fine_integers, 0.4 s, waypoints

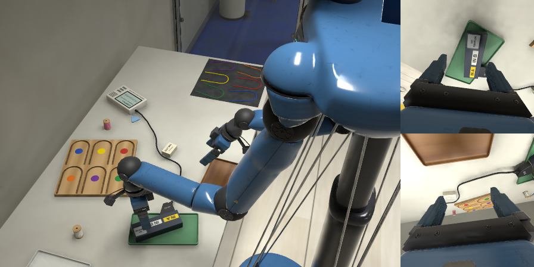R 390 -168 135, 57 9 -82, -9 99 4, 94. L 496 168 130, -7 -5 -100, 58 -82 -1, 83. Base. Camera 11 953 1311, 25 -69 -67, -94 -34 -1
39039,-16798,13528,-1041,25285,887,9400,49563,16801,12999,29727,9416,-1330,8301,0,0,0

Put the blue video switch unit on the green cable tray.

39075,-16804,13510,-1042,25289,890,9400,50772,14846,2731,29083,11035,-1334,7603,1,-4,-2
